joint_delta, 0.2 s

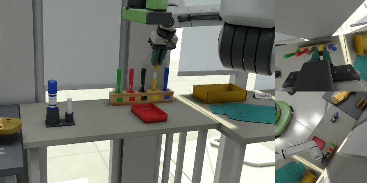R joints 64 98 -96 108 75 -67 57, 928 -173 167, 42 -5 -91, -14 -99 0, 16. Torso joints 321. Camera -99 500 420, 83 -48 -30, -48 -87 7

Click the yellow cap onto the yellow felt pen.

R498489491498486504504484
